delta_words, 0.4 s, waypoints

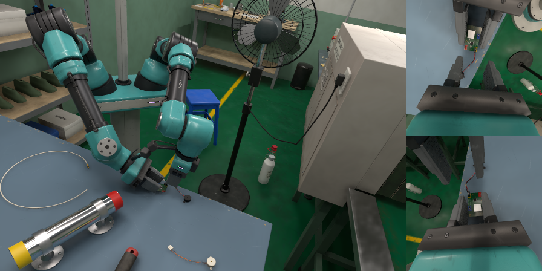R -65 606 598, 86 50 -13, -15 0 -99, 29. L -9 570 599, -25 97 3, 15 1 99, 44. Camera 630, 8 55 83, 99 -14 0

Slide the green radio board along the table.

R down 1 open 15 L right 0
